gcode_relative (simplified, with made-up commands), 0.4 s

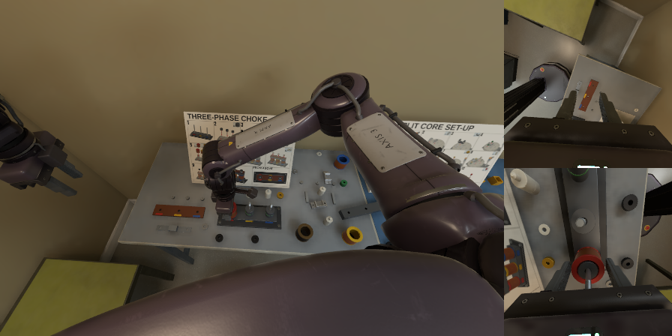R 405 0 68, 0 0 -100, -95 30 0, 63. L 456 356 313, 0 0 -100, 100 -1 0, 41. Base. Camera 127 -15 710, 55 -14 -82, -24 -97 0

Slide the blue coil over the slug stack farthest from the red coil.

T1 G91 G1 X0.6 Y0.0 Z57.1
